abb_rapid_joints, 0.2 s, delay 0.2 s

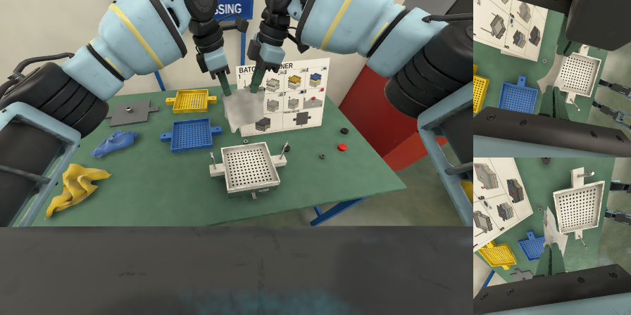R joints 119 12 -88 55 -72 91 123, 599 -53 307, -5 24 -97, -98 -20 0, 2. L joints 108 12 -68 65 87 -96 -26, 587 28 305, 5 -25 -97, -98 -19 0, 2. Torso joints 465. Base. Head 0 54. Camera 148 0 573, 58 0 -81, 0 -100 0
T_ROB_R: MoveAbsJ [118.7,12.0,-88.3,55.2,-72.2,90.6,123.3], vmax, fine, tool0;
T_ROB_R: g_MoveTo 2.5;
T_ROB_L: MoveAbsJ [108.1,11.6,-68.2,65.4,86.7,-96.0,-25.5], vmax, fine, tool0;
T_ROB_L: g_MoveTo 1.8;
Set_torso [464.9];
Set_base [0.0,0.0,0.0];
Set_head [-0.1,54.5];

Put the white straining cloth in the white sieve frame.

T_ROB_R: MoveAbsJ [116.0,7.0,-89.3,45.0,-73.6,89.4,117.6], vmax, fine, tool0;
T_ROB_R: g_MoveTo 0.0;
T_ROB_L: MoveAbsJ [106.1,10.2,-69.0,59.5,84.6,-93.4,-30.7], vmax, fine, tool0;
T_ROB_L: g_MoveTo 0.0;
Set_head [-0.2,54.4];
